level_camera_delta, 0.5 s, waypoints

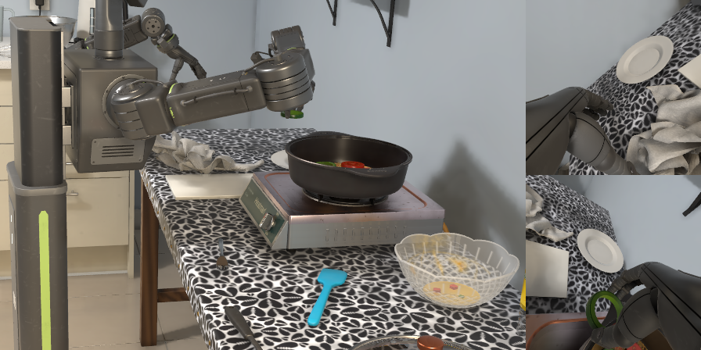R 92 429 1963, -1 100 1, 38 0 93, 46, tips 13 10 105, 20 68 106, 5 69 105, -8 35 48, -18 34 44. L -194 457 2362, 0 100 0, -93 0 -37, 81, tips 13 10 103, 18 -89 104, 3 -90 105, -11 -90 102, -24 -88 86. Base. Camera 682, 1 29 96, 100 -5 0

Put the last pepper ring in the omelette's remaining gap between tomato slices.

R665508425500534499485t501508499i500497499m500497499r500499501l500500500 L500500500500500500500 B500500500
